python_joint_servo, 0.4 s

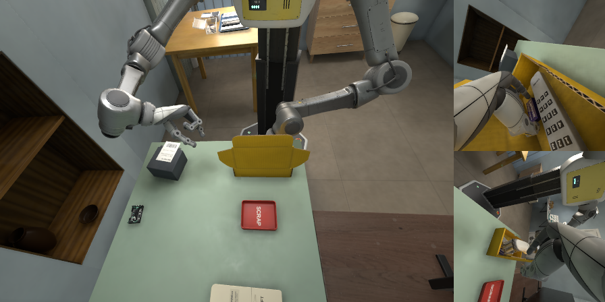R joints 58 34 -44 51 -69 101 24, 651 -110 252, 15 62 -77, -97 24 0, 15, tips 15 28 135, 17 72 136, 7 47 81, -11 43 71. L joints 29 34 -64 103 27 -39 -20, 570 44 20, 44 2 -90, -9 100 -2, 36, tips 13 -14 134, 17 -87 135, 7 -47 80, -11 -43 71. Torso joints 848. Base. Camera 988 182 715, -53 -31 -79, -33 93 -14
right.servo_j([1.006, 0.592, -0.769, 0.885, -1.202, 1.766, 0.416])
right.gripper.move(0.015)
right.move_thumb(0.015, 0.028, 0.135)
right.move_index(0.017, 0.072, 0.136)
right.move_middle(0.007, 0.047, 0.081)
right.move_ring(-0.011, 0.043, 0.071)
left.servo_j([0.499, 0.599, -1.120, 1.789, 0.475, -0.682, -0.355])
left.gripper.move(0.036)
left.move_thumb(0.013, -0.014, 0.134)
left.move_index(0.017, -0.087, 0.135)
left.move_middle(0.007, -0.047, 0.080)
left.move_ring(-0.011, -0.043, 0.071)
torso.move(0.848)
base.move(0.000, 0.000, 0.000)

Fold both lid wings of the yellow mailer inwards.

right.servo_j([1.006, 0.593, -0.769, 0.887, -1.202, 1.765, 0.416])
right.move_index(0.017, 0.073, 0.136)
right.move_middle(0.007, 0.047, 0.080)
right.move_ring(-0.011, 0.043, 0.072)
left.servo_j([0.538, 0.652, -1.093, 1.958, 0.491, -0.813, -0.288])
left.move_thumb(0.013, -0.015, 0.134)
